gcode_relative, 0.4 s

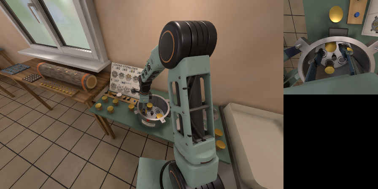R 453 173 110, 0 0 -100, 100 4 0, 64. Base. Camera 1 144 725, 70 7 -71, 11 -99 0

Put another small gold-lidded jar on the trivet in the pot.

G91 G1 X-11.2 Y-50.5 Z68.0 A0.0 B0.0 C-10.1 S63.6
